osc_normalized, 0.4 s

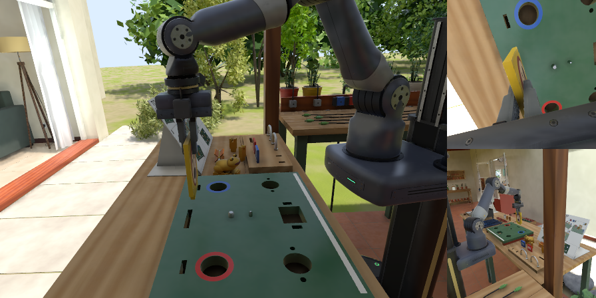R 604 128 201, -1 -1 -100, -99 15 1, 9. Base. Camera 599 677 393, -12 -93 -34, -99 14 -5

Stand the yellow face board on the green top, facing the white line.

[0.094, 0.174, -0.225, 0.000, 0.000, 0.000, 0.99, 0.000, 0.000, 0.000]
